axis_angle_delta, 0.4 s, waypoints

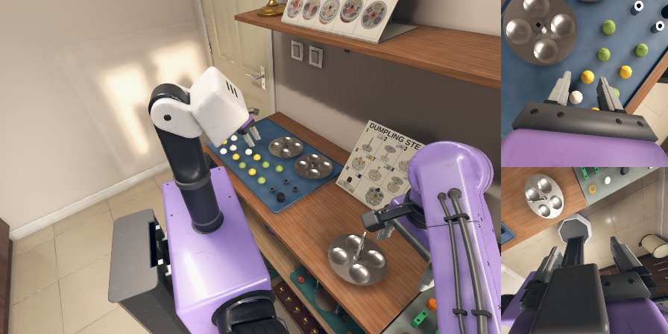R 369 -209 398, 0 0 -100, 0 -100 0, 94. L 354 647 105, 30 -34 -89, -75 -66 0, 50. Base. Camera 67 -373 863, 18 73 -66, 94 -32 -10

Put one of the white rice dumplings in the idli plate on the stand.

right position: 0.0 0.0 0.0
left position: -2.3 3.8 -3.0; rotation: 0.58 0.41 -0.70 2.4
base: 0.0 0.0 0.0
